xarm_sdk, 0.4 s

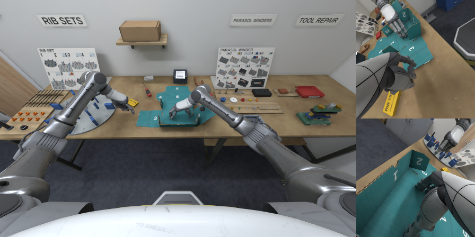R 621 -17 11, 1 3 -100, -2 100 3, 104, tips 9 -11 132, 25 113 135, 6 113 135, -11 113 132. L 628 350 66, -2 18 -98, -10 98 18, 0, tips 27 -85 102, 31 -119 131, 6 -44 71, -11 -41 63. Base. Head 0 52. Camera 127 1 622, 62 0 -78, 0 -100 0
right.set_servo_cartesian([620.6, -17.2, 10.9, 178.2, 0.8, -179.1])
right.set_gripper_position(850)
right.move_thumb(8.7, -10.9, 132.1)
right.move_index(25.2, 112.9, 134.7)
right.move_middle(6.4, 112.9, 135.0)
right.move_ring(-11.2, 113.4, 131.6)
left.set_servo_cartesian([627.5, 350.2, 65.5, 169.5, -0.3, -174.0])
left.set_gripper_position(0)
left.move_thumb(27.2, -85.2, 101.9)
left.move_index(31.0, -118.9, 130.7)
left.move_middle(5.6, -43.6, 70.6)
left.move_ring(-11.1, -40.5, 63.0)
base.move(0.0, 0.0, 0.0)
head.move(0.0, 51.6)

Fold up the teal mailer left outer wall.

right.set_servo_cartesian([619.7, -17.6, -3.5, 178.5, 0.0, -179.4])
right.set_gripper_position(759)
right.move_thumb(9.7, -6.0, 133.2)
right.move_index(25.0, 113.2, 134.6)
right.move_middle(4.4, 112.9, 136.0)
right.move_ring(-11.3, 113.4, 131.7)
left.set_servo_cartesian([628.1, 349.1, 29.2, 169.2, 0.0, -174.0])
left.move_thumb(27.4, -85.6, 102.3)
left.move_index(31.1, -119.7, 130.5)
left.move_middle(5.8, -43.5, 69.2)
left.move_ring(-11.1, -40.6, 62.9)
base.move(0.0, 0.1, 0.0)
